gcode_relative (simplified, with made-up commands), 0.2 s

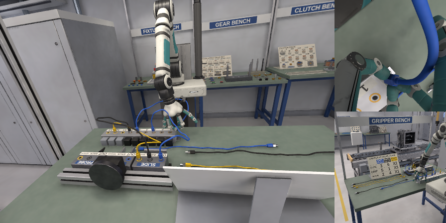R 452 36 59, 2 23 -97, 100 -6 0, 11, tips 0 -14 133, 89 -29 145, 8 11 132, -4 12 132, -89 -29 145. Base. Camera 1152 87 473, -90 -14 -41, -10 99 -11

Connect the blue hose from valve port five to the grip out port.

G91 G1 X-1.7 Y4.0 Z1.9 A0.6 B0.0 C0.0 S0.0
